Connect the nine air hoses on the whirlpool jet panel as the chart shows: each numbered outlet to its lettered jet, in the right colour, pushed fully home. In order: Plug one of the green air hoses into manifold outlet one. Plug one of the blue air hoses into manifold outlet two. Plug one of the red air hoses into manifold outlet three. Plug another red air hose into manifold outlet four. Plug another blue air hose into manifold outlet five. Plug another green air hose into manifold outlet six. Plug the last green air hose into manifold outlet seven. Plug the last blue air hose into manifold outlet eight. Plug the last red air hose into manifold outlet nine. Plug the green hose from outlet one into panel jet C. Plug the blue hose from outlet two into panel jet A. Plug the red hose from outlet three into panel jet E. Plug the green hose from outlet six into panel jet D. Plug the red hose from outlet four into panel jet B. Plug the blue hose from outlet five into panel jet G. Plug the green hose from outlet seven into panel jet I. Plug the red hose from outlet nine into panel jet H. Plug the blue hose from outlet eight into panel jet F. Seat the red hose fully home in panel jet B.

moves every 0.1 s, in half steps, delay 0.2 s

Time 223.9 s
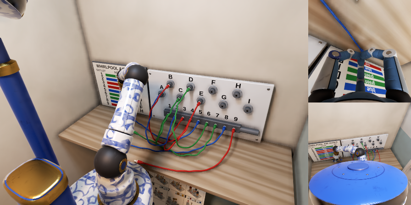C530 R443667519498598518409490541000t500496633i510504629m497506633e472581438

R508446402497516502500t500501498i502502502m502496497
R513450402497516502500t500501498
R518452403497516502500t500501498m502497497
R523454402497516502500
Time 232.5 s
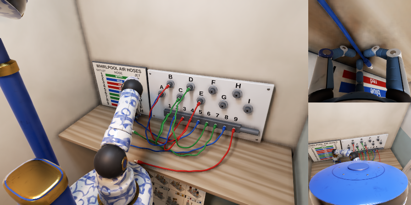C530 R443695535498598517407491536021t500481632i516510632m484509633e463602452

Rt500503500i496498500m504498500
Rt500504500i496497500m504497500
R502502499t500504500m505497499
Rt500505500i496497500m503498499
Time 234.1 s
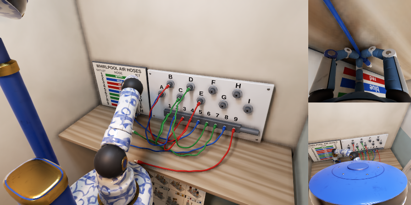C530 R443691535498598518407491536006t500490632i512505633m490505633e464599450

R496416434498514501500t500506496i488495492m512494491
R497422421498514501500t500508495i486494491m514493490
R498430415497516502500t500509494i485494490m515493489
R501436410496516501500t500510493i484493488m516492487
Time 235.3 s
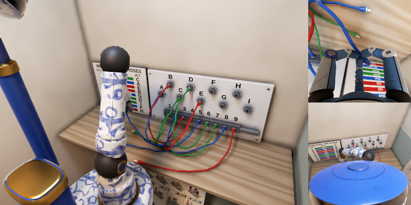C530 R446648483501598518424489564006t500490632i512505633m491504633e460551400

R550468409497516502500
R555472413497516502500
R565474416498516501500
R575478423497514500500
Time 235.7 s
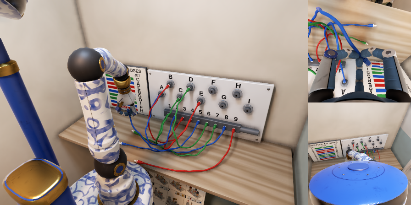C530 R454642464502598517432489572005t500490632i512505633m491504633e444546377

R582482433496514501500
R589486442497516502500
R596488452498516501500e501498509
R601492461499516498500
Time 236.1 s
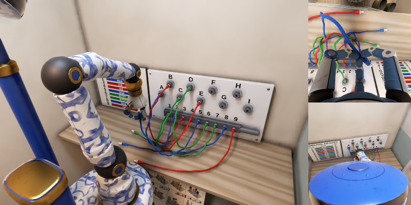C530 R472636445503599517442488580005t500490632i512505633m491504633e434547366

R605498471499516498500
R607502481497516500500
R610504491499516498500i483493488
R610506501499516498500
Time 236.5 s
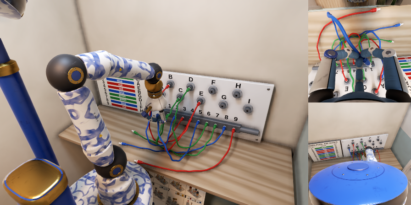C530 R494634436504599516452487587005t500490632i512505633m491504633e439546370

R610508509499514498500
R611512516502516499500
R608514523502516499500
R606516529500516497500
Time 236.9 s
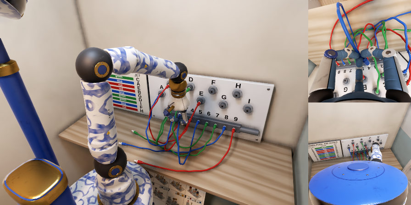C530 R518636436505599515462488592005t500490632i512505633m491504633e455546379

R605518535500516497500
R601520540502516499500
R596524546502516499500
R588526550500514497500
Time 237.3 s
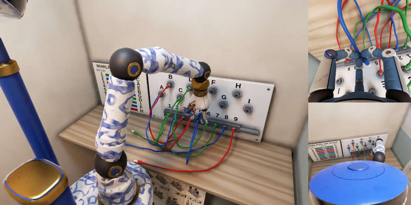C530 R541639442506599514474488596005t500491632i512505633m491504633e475551388

R575526549500514497500
R550520538502512499500
R529514526
R513506515
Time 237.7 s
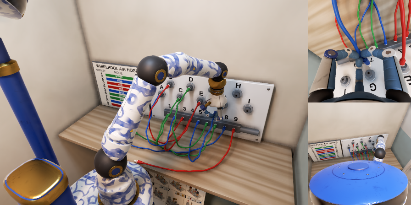C530 R560645452507599513485488598005t500491632i512504633m491504633e491562398

Rt500506496i487495492m512495492
R500500500502502499500t500504498i491497495m508497495
hold
Rt500504497
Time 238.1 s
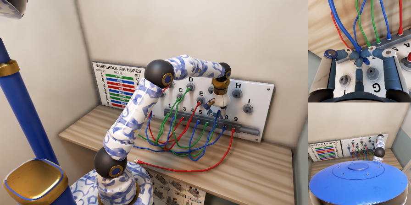C530 R564646456507599514487487598005t500490632i512504633m491504633e495565401

hold
hold
R505498506502502499500
R511494515505506496500
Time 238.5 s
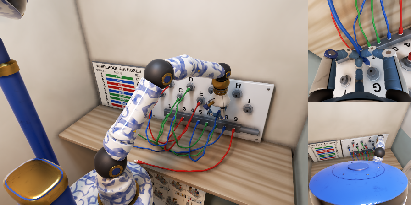C530 R564646455508599514488487598005t500490632i512505633m491504633e495565401

R513496518505508496500
R510498517505508496500
hold
R501498502
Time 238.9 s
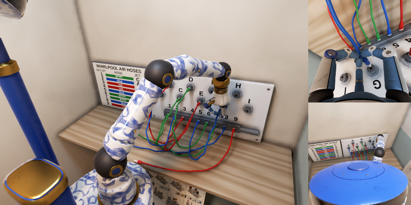C530 R566646458510598516492484598005t500490632i512505633m491504633e495565402

hold
hold
R502500503
R506502508500500503500
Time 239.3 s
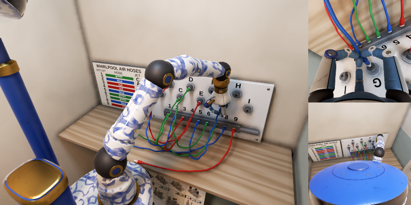C530 R567646459511598518493483598005t500490632i512505633m491504633e495566402

R507502510
R507500510
R504500509
R505500511
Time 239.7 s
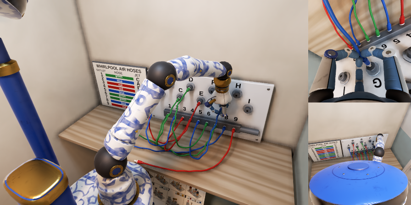C530 R568646461510598517493483598005t500490632i512505633m491504633e497567403

R504500509t500505497i489497494m509497494
Rt500507496i488496493m510496493
Rt500508495i486496492m511496492
Rt500509494i485495490m513495490
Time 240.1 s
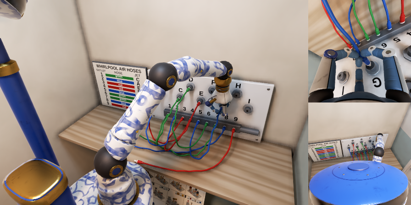C530 R568646462510598517493483598005t500490633i513504633m492503633e498569404

Rt500509493i483494489m514494489
R502500506t500512491i480492485m517492485
R506500515t500517486i474489477m523489477
R510500525t500518485i473489475m524489475
R514502532
R515502538i472490476
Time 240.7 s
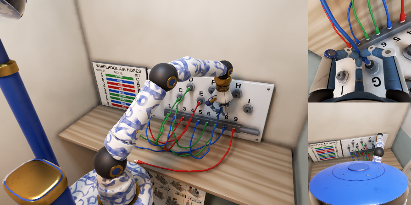C530 R569646464510598517493483598004t500490632i513503632m493502632e498570405

R515500541m521491478
R516502538
R512500533
R510502527
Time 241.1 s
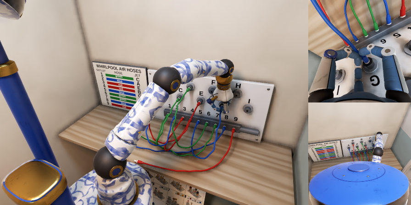C530 R571646467510598517494484598004t500490631i515497631m496498631e501574408

R501502512
R494502499502500499500
R496502501
R499500506
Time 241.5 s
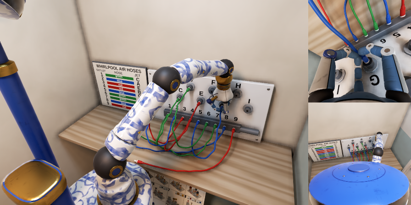C530 R571646467510598517494483598005t500489631i515496631m495498631e501574408

Rm521492477
hold
Rt500518486i472493478m520492478
Rt500512491i478497485m514495485
Rt500499498i492505496m499504496
Rt500490501i503511501m488510501
Rt500488502i504512502m486511502
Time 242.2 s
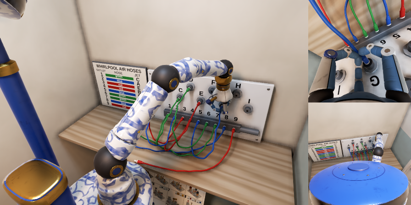C530 R570646466510598517494483598004t500490631i515497631m495499631e500572407

Rt500489502i503514502m486512504
Rt500496500i502507501m489511503
Ri500502500m497504501
Rt500502500m501499500
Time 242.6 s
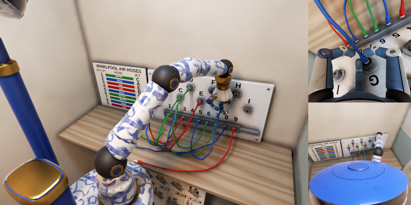C530 R571646467510598518494483598024t500479633i518509632m483509632e500572407

Rm503497500
Ri500499500
hold
hold
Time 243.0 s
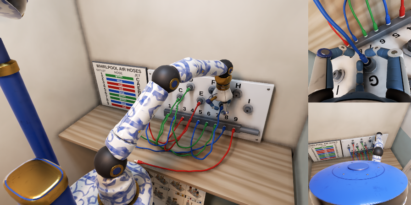C530 R571646467510598518494483598027t500479633i518511633m480512633e500572407

R491486494
R479472488500498500500
R455454483499490498500
R430444482497482500500
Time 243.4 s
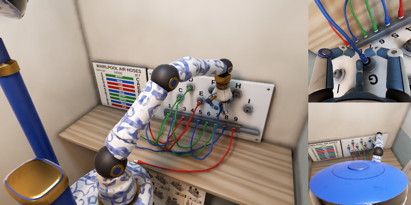C530 R569644467510598518493483598026t500479633i518511633m481510633e499571407

R405442488497480500500
R388446495497478500500
R379454504497476500500
R377464511498476501500
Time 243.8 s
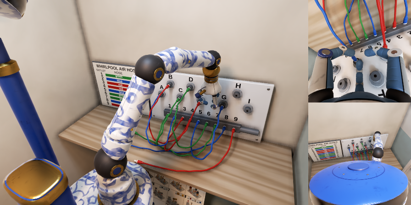C530 R552633464510598518481484597026t500479633i518511633m481510633e488560400

R376474516497478502500
R373480523496476501500
R374486528497476500500
R374494530498478501500
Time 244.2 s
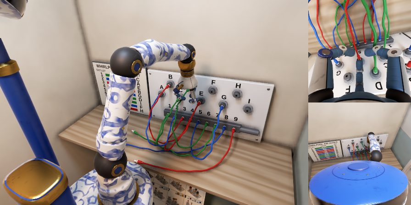C530 R525626466507598518464486592026t500479633i518511633m481510633e471551393

R374500535498478501500
R378506537497476500500
R379512538498476501500
R382516542498476501500
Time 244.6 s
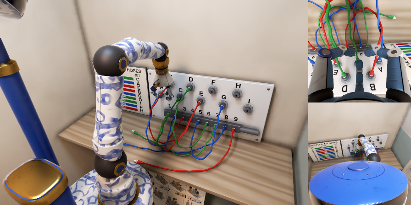C530 R497625473506598518448488585026t500479633i518511633m481510633e461548389

R381520544498476501500
R384526548500478500500
R387532548500478500500
R388536550500476500500
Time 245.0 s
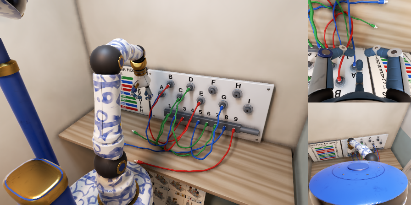C530 R470629483503599517434489574026t500479633i518511633m481510633e457548392

R392540552500476500500
R394544552500478500500
R396550554503478500500
R401556555503476500500
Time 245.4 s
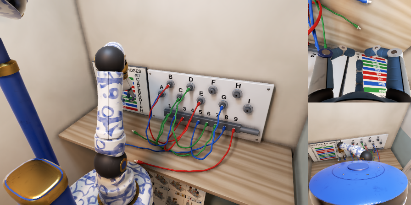C530 R445637494501599516422491561026t500479633i518511633m481510633e457552404

R404562555502476499500
R408568554502478499500
R413574554503478500500
R420580553503476500500
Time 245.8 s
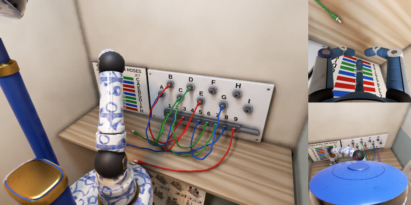C530 R423650506499599516412492547026t500479633i518511633m481510633e453561422

R437580546503478500500
R454576536503480500500
R474556522503484500500
R489536513503490500500
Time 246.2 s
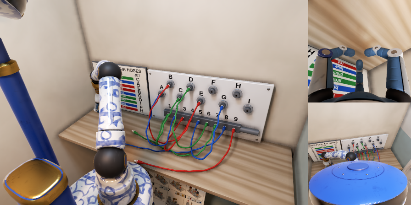C530 R406668516497599515405492531026t500479633i518511633m481510633e445576438

R499516506
hold
hold
hold
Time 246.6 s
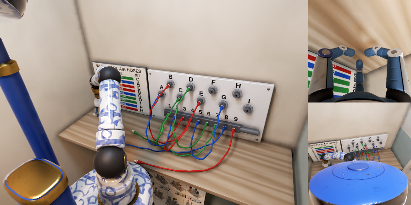C530 R403675519496599516404492525026t500479633i518511633m481510633e443582443

hold
R500500500
B500494500
B500483500
B501471500
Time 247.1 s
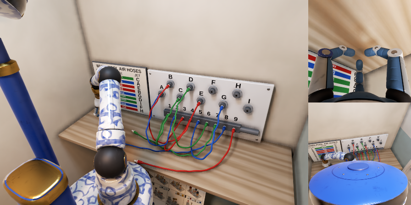C530 R403675519496599516404491525026t500479633i518511633m481510633e443582443

B501461500
B501453501
B502447501
B502442501
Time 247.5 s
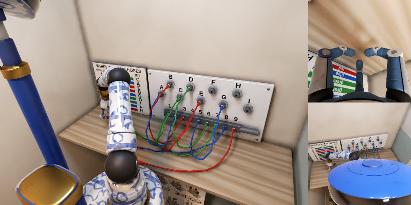C530 R416675512496599516404491525026t500479633i518511633m481510633e454582437

B502441500
B501442500
B501446501
B501454501
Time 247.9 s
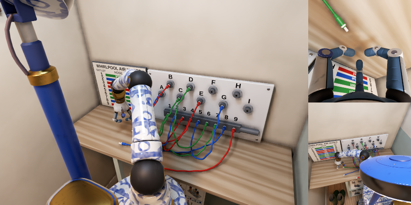C530 R438675500495599517404491525026t500479633i518511633m481510633e475582426

B501463500
B501473500
B501484500
hold
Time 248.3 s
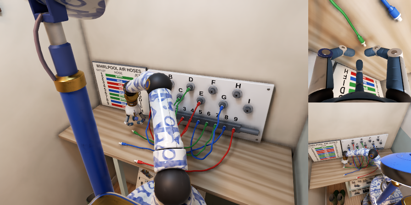C530 R455675491495599517403491525026t500479633i518511633m481510633e493582416

hold
hold
hold
hold
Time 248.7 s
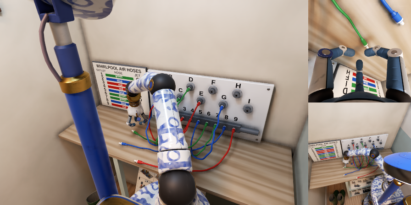C530 R457675490495599516403491525026t500479633i518511633m481510633e497582414

hold
R502512496500498500500
R504530492500496500500
R505550489500496500500
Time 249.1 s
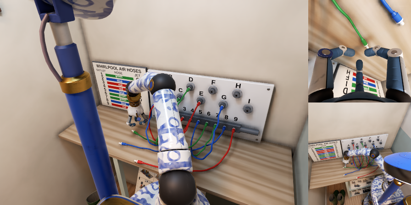C530 R457675490495599517403491524026t500479633i518511633m481510633e497582414

R503564490500496500500
R503564493500496500500
R502556496
R500540497
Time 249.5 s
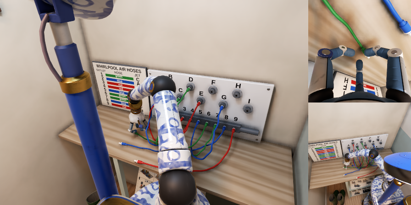C530 R458687488495599516403492521026t500479633i518511633m481510633e497585416

R499524498
R500510500
hold
hold
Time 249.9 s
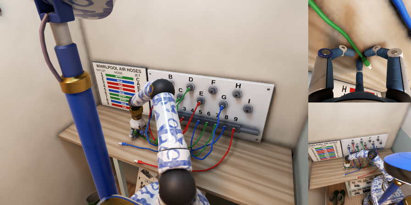C530 R458695488495599516403492521026t500479632i518510632m481510633e496589419

Rt500501501i498499501m503499500
Rt500504500i496498500m505498499
Rm505498500
Rt500504500i496497500m504498500
Rt500503500i496498500m504498500
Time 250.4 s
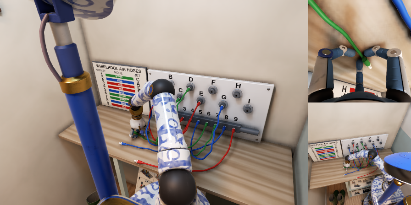C530 R458695488495599516403492521022t500481632i517510632m483509633e496589419

Rt500503501i496498501m504497500
Rt500503501i496498501m504497500
Rt500504500i496497500m504498500
Rt500505500i496497500m505498500
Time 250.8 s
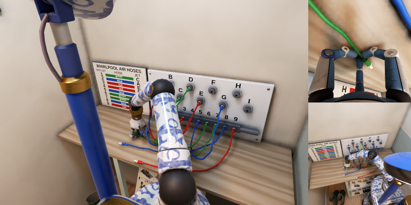C530 R458695488495599516403492521013t500485632i513508632m487507633e496590419

Rt500505499i499499499m506498499
Rt500501499m506497499
Rt500502499i498498499m503499498
Rt500505496i492495495m507496494
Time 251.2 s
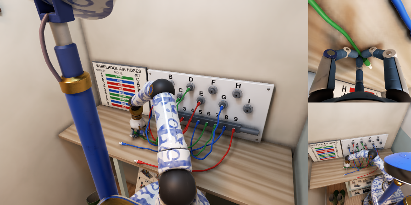C530 R458694488495599516403491521008t500488634i511507634m490505634e496589418

Rt500509494i487493491m512494490
Rt500511492i485491488m515492487
Rt500510493i485491489m514493488
hold
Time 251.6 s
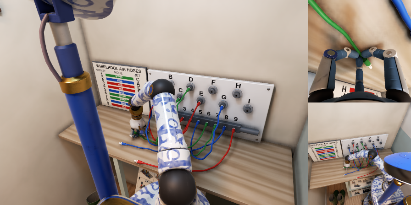C530 R457695488495599516403491521006t500490632i512507633m491504633e496590419

hold
R500484497m515493488
R497464492500502500500t500509494i484492489
R489440481500510500500
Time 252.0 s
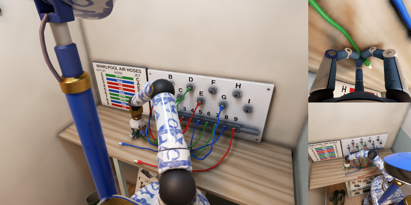C530 R457695488495599516403491521004t500491631i512506632m492503632e496590419

R478422469500516500500t500507495i486493491m513495491
R469418453498520501500t500506496i487493492m511496492
R465420439498522501500t500507495i486492491m513495491
R468424429498522501500t500509494i484492489m514495489
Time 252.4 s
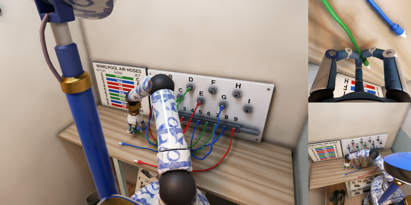C530 R455683484496598517404491527003t500492631i511506633m492502632e495581413

R474426423498522501500t500509493i484491488m515494488
R484430420497522500500i483491488
R495434415496522501500
R514438413497522502500
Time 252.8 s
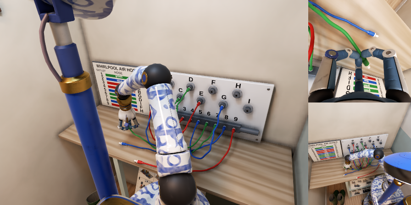C530 R448666469497598518410490543003t500492632i511506633m492501632e493566399

R532442418498522501500t500510493
R553448427497522500500
R571454434496522501500
R583462445496522501500
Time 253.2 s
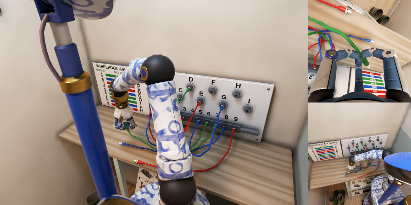C530 R451652450499598518419489557003t500492632i511506633m492501632e495554380

R592468456497522500500
R600474465497524500500
R602480471497522500500
R605484478498522501500
